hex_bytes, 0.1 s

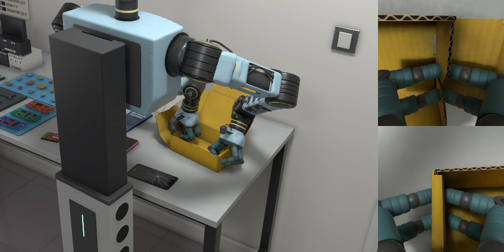R 154 969 1426, -36 78 -51, -76 7 64, 4, tips 19 -11 109, 19 9 108, -19 11 108, -19 -10 109. L 20 964 1596, -15 98 13, -76 -20 62, 0, tips 19 7 107, 19 -6 106, -19 -6 106, -19 7 106. Base. Camera 986, 2 50 87, 100 -5 0

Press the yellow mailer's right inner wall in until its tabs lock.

8117F97F1800800800FFF80080080080080F803800800800800800800800800800800800800FEE800800800800800800800800800800800800800800800
